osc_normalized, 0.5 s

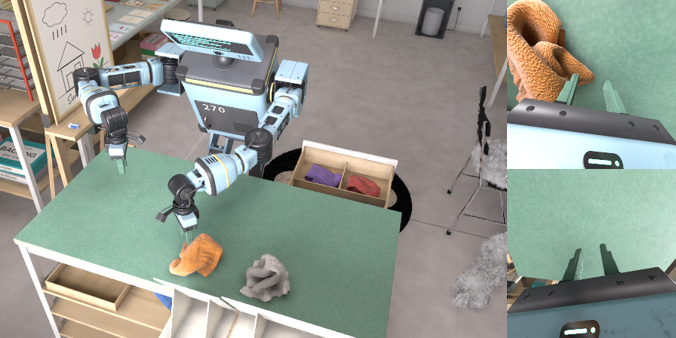R 508 -256 941, -1 0 -100, 94 35 -1, 31. L 658 49 831, 5 5 -100, -73 -68 -7, 46. Base. Camera 1663 538 2019, -75 -20 -63, -28 96 4

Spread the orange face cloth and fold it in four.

[0.000, 0.000, 0.000, 0.000, 0.000, 0.000, 0.43, 0.002, 0.002, -0.035, 0.000, 0.000, 0.000, 0.16, 0.000, 0.000, 0.000]
